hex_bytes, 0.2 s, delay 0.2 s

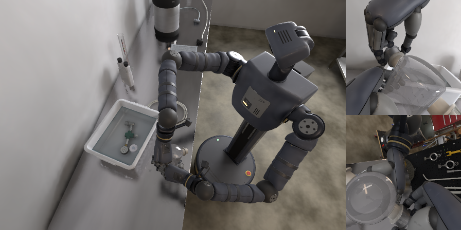R -55 795 307, -43 90 11, 28 25 -93, 19, tips 15 20 124, 15 64 126, 6 43 72, -10 40 66, -22 39 59. L -10 871 332, -24 60 76, 94 34 3, 72, tips 16 -3 124, 21 -89 125, 4 -91 125, -13 -92 121, -27 -89 109. Camera 1945, 1 83 55, 100 -1 0

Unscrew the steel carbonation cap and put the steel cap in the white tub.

800800800800800800FFF8168F47C782173C7A28048037D28017F77E98067FC7F0800800800800800800668800800800800800800800800800800800800800800800
